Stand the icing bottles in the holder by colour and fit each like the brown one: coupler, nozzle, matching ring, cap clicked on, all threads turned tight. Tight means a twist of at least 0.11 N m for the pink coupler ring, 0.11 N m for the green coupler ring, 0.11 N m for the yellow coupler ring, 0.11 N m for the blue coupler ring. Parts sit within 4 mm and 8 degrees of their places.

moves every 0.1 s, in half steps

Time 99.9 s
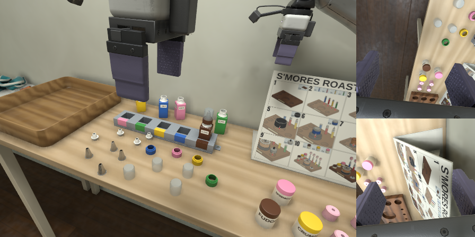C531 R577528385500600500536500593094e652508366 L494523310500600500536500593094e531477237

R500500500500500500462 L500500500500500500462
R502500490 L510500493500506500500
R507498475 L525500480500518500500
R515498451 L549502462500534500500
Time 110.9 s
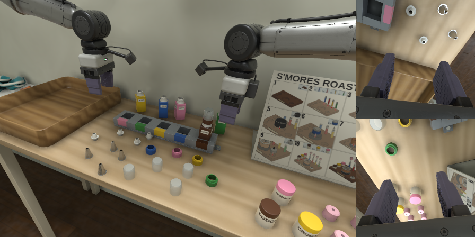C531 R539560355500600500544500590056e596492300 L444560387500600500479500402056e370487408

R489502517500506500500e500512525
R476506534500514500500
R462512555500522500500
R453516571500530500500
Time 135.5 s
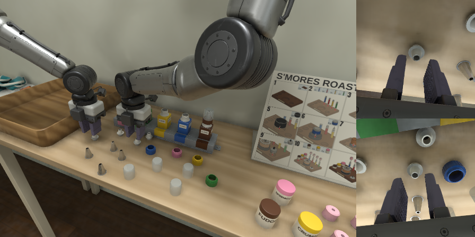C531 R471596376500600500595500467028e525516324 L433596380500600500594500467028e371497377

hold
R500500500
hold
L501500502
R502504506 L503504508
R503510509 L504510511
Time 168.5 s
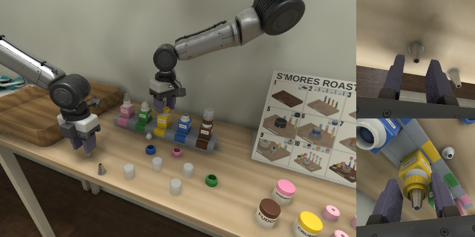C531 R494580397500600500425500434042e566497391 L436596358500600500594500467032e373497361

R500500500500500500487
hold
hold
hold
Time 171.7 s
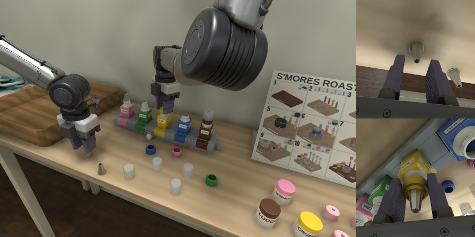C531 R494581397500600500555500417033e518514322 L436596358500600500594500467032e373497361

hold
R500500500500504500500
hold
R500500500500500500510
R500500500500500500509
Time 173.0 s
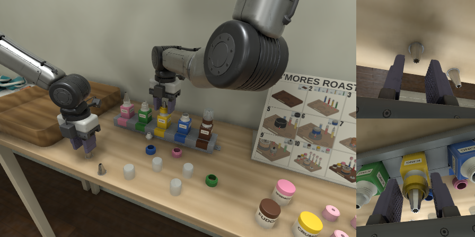C531 R493580397500600500595500468042e531517326 L436596358500600500594500467032e373497361

R500500500500386500500e580510546
R500500500500386500500
R500500500500384500500
R500500500498384501500
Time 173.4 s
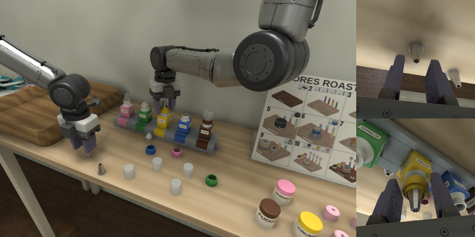C531 R493580397500600501588499547042e546518336 L436596358500600500594500467032e373497361

R501500502498386501500
R501500502498386501500
R500500500500384500500
R500500500500384500500
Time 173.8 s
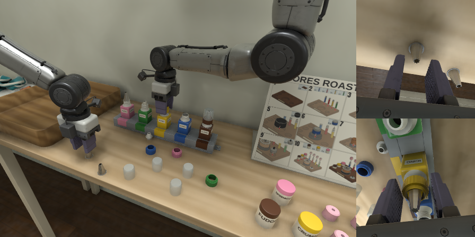C531 R494581397501600500527500596042e557516348 L436596358500600500594500467032e373497361

R500500500501384502500
R500500500498386501500
R500500500498386501500
R498498501500384500500
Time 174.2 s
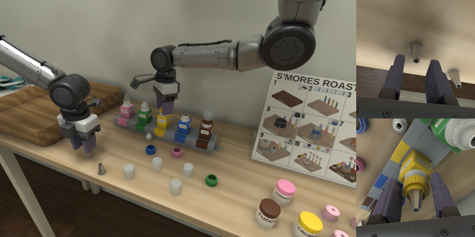C531 R494581397500600500457500590042e564512362 L436596358500600500594500467032e373497361

R500498500500384500500
R500500500500386500500
R498500501498386501500
R498500501498384501500
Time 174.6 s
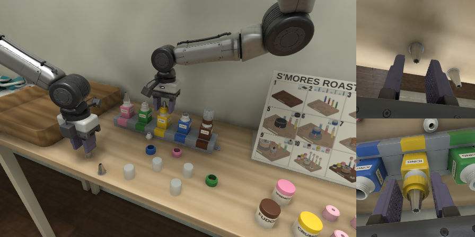C531 R493581397500600500402500521042e567506375 L436596358500600500594500467032e373497361

R500498500500384500500
R500500500500386500500
R500500500500392500500
R501500502498430501500
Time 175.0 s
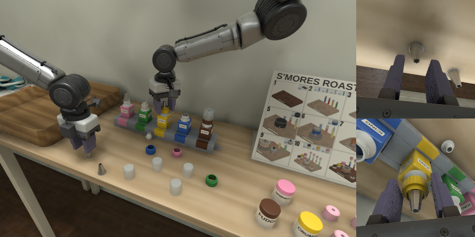C531 R493581397500600501417501444042e566498389 L436596358500600500594500467032e373497361

R500498500498472501500
hold
R499500498500500500488
hold
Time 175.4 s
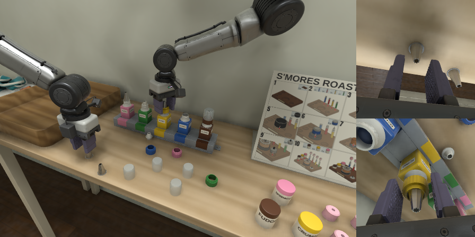C531 R493580397500600500425500434042e566497391 L436596358500600500594500467032e373497361

hold
hold
hold
hold
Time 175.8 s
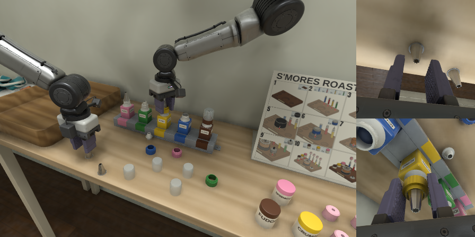C531 R494580397500600500425500434033e566497391 L436596358500600500594500467032e373497361

R500500500500508500496
R500500500500546500500
R500500500500588500500
R500500500500610500500
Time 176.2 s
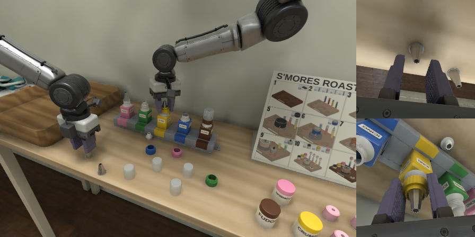C531 R493580397500600500405500469033e567500386 L436596358500600500594500467032e373497361

R500500500500614500500
R500500500500616500500
R500500500500616500500
R500500500500616500500
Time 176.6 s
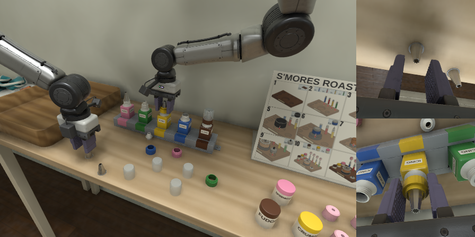C531 R494581397500600499412500548033e567507373 L436596358500600500594500467032e373497361

R500500500500616500500
R498500501502614499500
R498500501502614499500
R498500501500616500500
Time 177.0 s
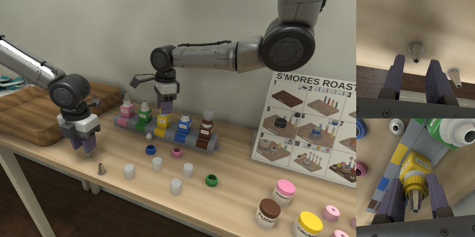C531 R493581397500600500475500597033e563513359 L436596358500600500594500467032e373497361

R500500500500616500500
R500500500500614500500
R500500500500614500500
R500500500500616500500
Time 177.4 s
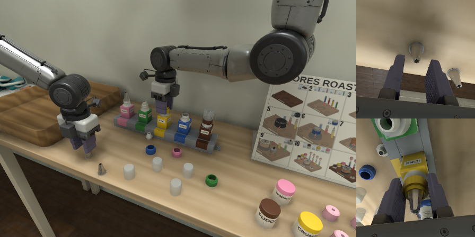C531 R493581397500600500553500585033e554517345 L436596358500600500594500467032e373497361

R500500500500616500500
R500500500500616500500
R500500500500614500500
R500500500500614500500
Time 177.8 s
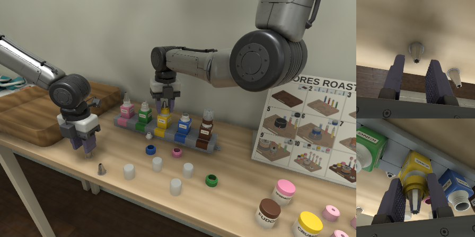C531 R493581397500600500598500520033e542518333 L436596358500600500594500467032e373497361

R500500500500616500500
R500500500500616500500e427490460
R499500503500616500500
R501500502500618500500
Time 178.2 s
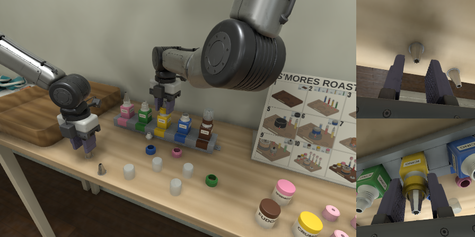C531 R494581397500600500582500443033e527516325 L436596358500600500594500467032e373497361

R500500500500610500500
R499500498500570500500
R500500500502530499500
hold
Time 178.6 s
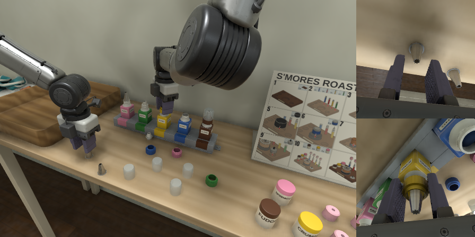C531 R493581397500600500551500414033e516513321 L436596358500600500594500467032e373497361

hold
R500500500500500500510
R500500500500500500509
hold
hold
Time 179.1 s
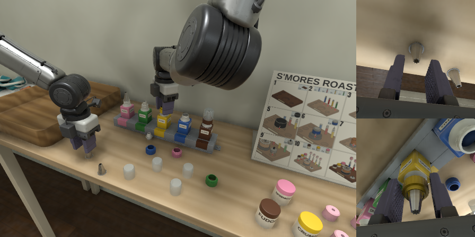C531 R493581397500600500551500414039e516513321 L436596358500600500594500467032e373497361

R500496500
R500482500e504502499
R497466499500498500500
R487456488500490500500
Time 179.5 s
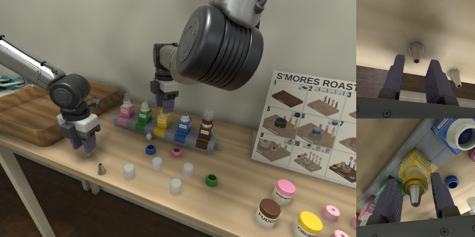C531 R494578397500600500551500414042e516513320 L436596358500600500594500467032e373497361

R474458475500480500486
R460494459500464500500
R454534452500452500500
R454564452499446498500
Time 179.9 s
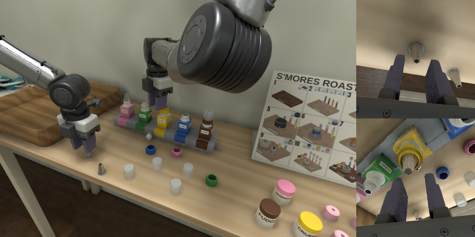C531 R486576390500600500570500428028e518513316 L436596358500600500594500467032e373497361

R458574459500444500500
R471576470500448500500
R480572479498454501500
R490556491498466501500
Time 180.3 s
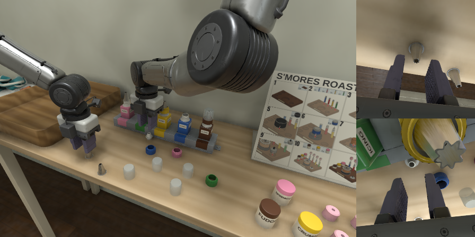C531 R480591383501600500591499458028e522514320 L436596358500600500594500467032e373497361

R497536499501478502500
R500516500501490502500
Re509502507
hold
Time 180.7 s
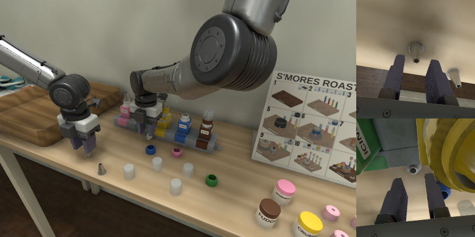C531 R479596382500600500595500467028e523515323 L436596358500600500594500467032e373497361

hold
R502504506 L503506508
R504510511 L504516511
R504518511 L504528511
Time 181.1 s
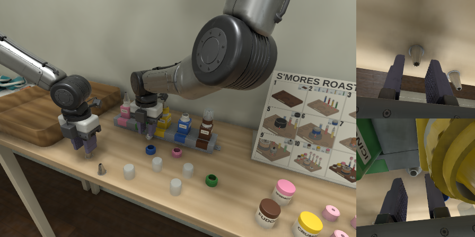C531 R480597384500600500594500467028e524516324 L437597359500600500594500467032e374498362

R501522504 L501536504
R499520498 L499534498
R500514500 L500526500
R501508502 L501514502
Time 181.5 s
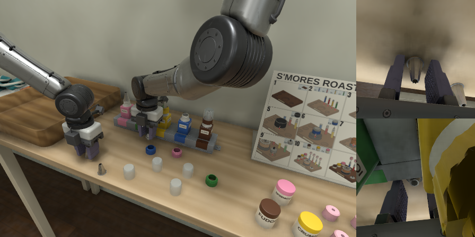C531 R480600384500600500594500467028e523516326 L437604360500600500594500467032e378501362

L498506501
hold
R500500500500500500481 L500500500500500500483
hold
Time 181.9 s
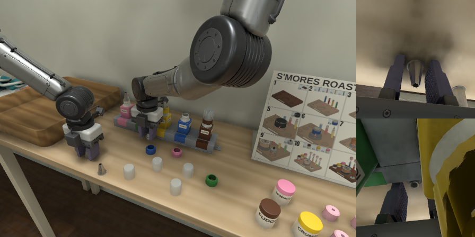C531 R480601384500600500594500467026e523516327 L437604360500600500594500467032e378501362

hold
hold
hold
hold
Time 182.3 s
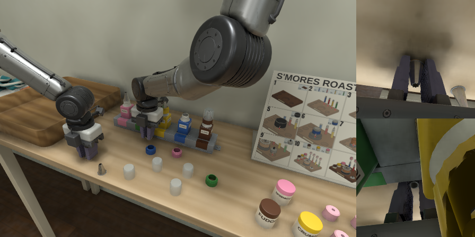C531 R480601384500600500594500467013e523516327 L437604360500600500594500467019e378501362

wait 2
R500498500 L500498500500500500496
R500482500 L503486503
R502462499 L507470508e487494511
R504438499 L521458524
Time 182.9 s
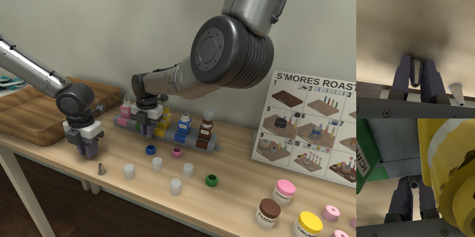C531 R480597384500600500594500467013e523516325 L437602361500600500594500467018e377500362

R509424497 L536452543
R527416493 L549452555
R547420488500502500500 L550454559500502500500
R566432481 L553456562
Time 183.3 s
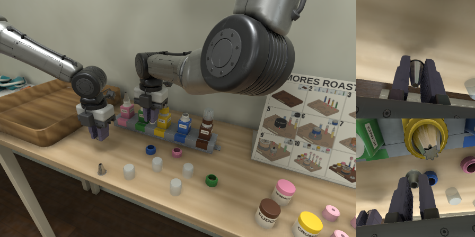C531 R485581383499600500594501467013e528515316 L446592370500600500594500467018e377501368

R578446479499502498500e557496457 L555456561500502500500
R590460484499504498500e566496464 L555458561500502500500
R593474493 L556458563
R582490516 L554458564500502500500e532518542
